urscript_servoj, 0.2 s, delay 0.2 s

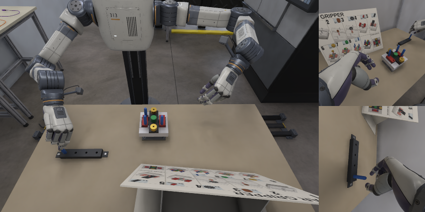R joints 52 33 -45 96 32 -69 -18, 688 -195 87, 46 -40 -79, 66 75 0, 14, tips 15 26 124, 15 67 126, 7 43 74, -10 41 66, -22 39 59. L joints 88 80 -86 97 123 -53 4, 529 334 166, -15 -56 -82, -97 25 0, 32, tips 15 -23 124, 24 -71 125, 6 -71 125, -10 -40 66, -21 -39 59. Torso joints 628. Camera 980 152 607, -67 2 -74, 2 100 1
servoj([0.9148, 0.5817, -0.7868, 1.6694, 0.5537, -1.2012, -0.3145]) # right
rq_move(217) # right
set_thumb([0.015, 0.026, 0.124]) # right
set_index([0.015, 0.067, 0.126]) # right
set_middle([0.007, 0.043, 0.074]) # right
set_ring([-0.010, 0.041, 0.066]) # right
set_little([-0.022, 0.039, 0.059]) # right
servoj([1.5359, 1.3967, -1.5069, 1.6972, 2.1410, -0.9279, 0.0672]) # left
rq_move(169) # left
set_thumb([0.015, -0.023, 0.124]) # left
set_index([0.024, -0.071, 0.125]) # left
set_middle([0.006, -0.071, 0.125]) # left
set_ring([-0.010, -0.040, 0.066]) # left
set_little([-0.021, -0.039, 0.059]) # left
set_torso([0.628])

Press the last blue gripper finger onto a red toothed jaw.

servoj([0.8763, 0.5702, -0.7986, 1.6548, 0.5001, -1.1790, -0.2753]) # right
rq_move(245) # right
set_thumb([0.015, 0.033, 0.124]) # right
set_index([0.015, 0.058, 0.126]) # right
set_little([-0.021, 0.039, 0.059]) # right
servoj([1.5362, 1.3970, -1.5069, 1.6981, 2.1406, -0.9278, 0.0679]) # left
